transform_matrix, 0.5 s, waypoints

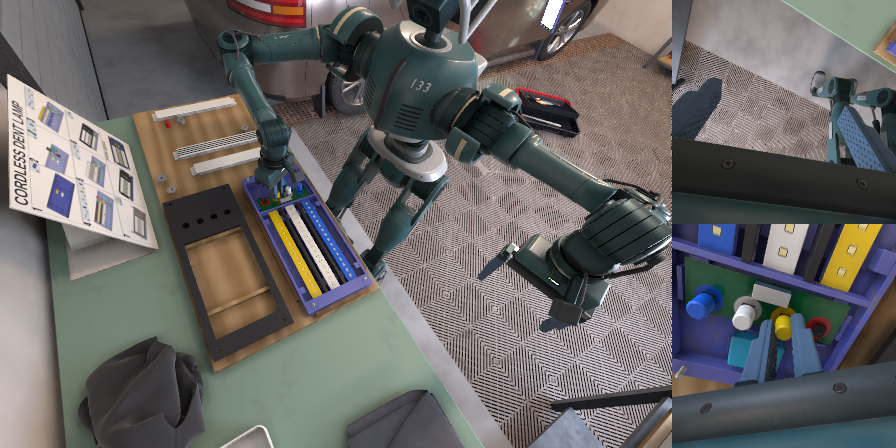R 411 -107 873, 0 0 -100, 97 26 0, 15. L 352 479 1101, 0 0 -100, 0 -100 0, 110. Base. Camera 748 365 1564, -47 -34 -82, -71 69 12
right matrix: -0.260 0.966 -0.003 0.411 0.966 0.260 -0.001 -0.107 0.000 -0.004 -1.000 0.873; gripper: 0.015
left matrix: 1.000 0.001 0.002 0.352 0.001 -1.000 0.000 0.479 0.002 0.000 -1.000 1.101; gripper: 0.110
base: 0.000 0.000 0.000

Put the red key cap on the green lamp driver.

right matrix: -0.253 0.967 -0.004 0.412 0.967 0.253 0.004 -0.107 0.004 -0.003 -1.000 0.881; gripper: 0.026
left matrix: 1.000 0.001 0.000 0.352 0.001 -1.000 -0.001 0.479 0.000 0.001 -1.000 1.101
